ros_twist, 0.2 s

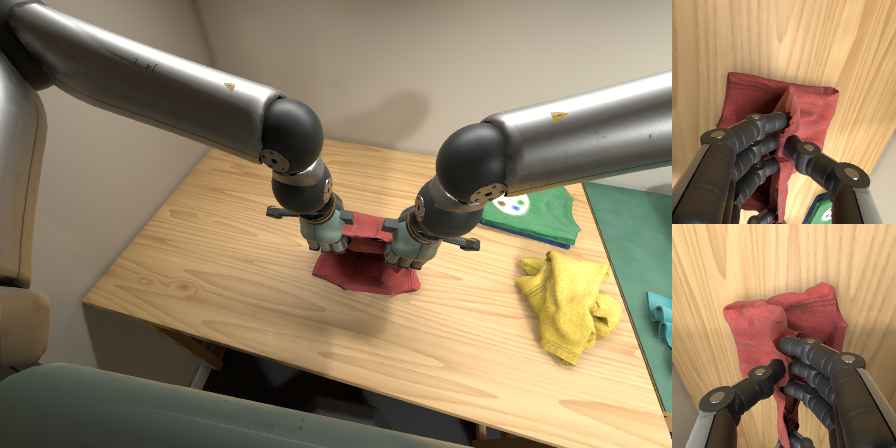R 463 -59 122, 36 9 -93, -93 3 -36, 1, tips 0 -7 143, 23 6 145, 0 12 147, -23 6 144. L 471 77 122, 36 -10 -93, 93 -2 37, 2, tips 0 8 143, 23 -7 145, 0 -11 147, -23 -5 145. Base. Head 10 52. Camera 129 13 600, 60 11 -79, 17 -99 0

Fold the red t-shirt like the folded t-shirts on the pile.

right_twist: {linear: {x: 0.039, y: -0.007, z: 0.051}, angular: {x: -0.02, y: 0.06, z: 0.00}}
right_gripper: {position: 0.000}
right_thumb: {thumb_x: 0.000, thumb_y: 0.000, thumb_z: 0.000}
right_index: {index_x: 0.000, index_y: 0.000, index_z: 0.000}
right_middle: {middle_x: 0.000, middle_y: 0.000, middle_z: 0.000}
right_ring: {ring_x: 0.000, ring_y: 0.000, ring_z: 0.000}
left_twist: {linear: {x: 0.037, y: 0.002, z: 0.051}, angular: {x: -0.01, y: 0.08, z: 0.00}}
left_gripper: {position: 0.000}
left_thumb: {thumb_x: 0.000, thumb_y: 0.000, thumb_z: 0.000}
left_index: {index_x: 0.000, index_y: 0.007, index_z: 0.001}
left_middle: {middle_x: 0.000, middle_y: 0.000, middle_z: 0.000}
left_ring: {ring_x: 0.000, ring_y: 0.000, ring_z: 0.000}
cmd_vel: {linear: {x: 0.000, y: 0.000}, angular: {z: 0.00}}
head: {pan: 0.00, tilt: 0.00}
